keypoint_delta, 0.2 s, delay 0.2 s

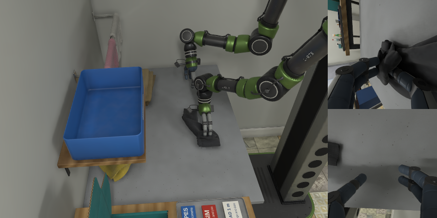R 114 909 1182, 0 100 0, -21 0 98, 60, tips 0 -39 145, 12 38 147, -12 37 146. L 168 959 851, 4 53 -85, -2 85 53, 12, tips 0 15 145, 12 -14 146, -12 -14 146. Base. Camera 1001, -2 68 73, 100 3 0

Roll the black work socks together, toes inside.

R500500500501500495499500504t500500500i500500499m500500500 L500493498500512508500489493t500508501i500493500m500493500
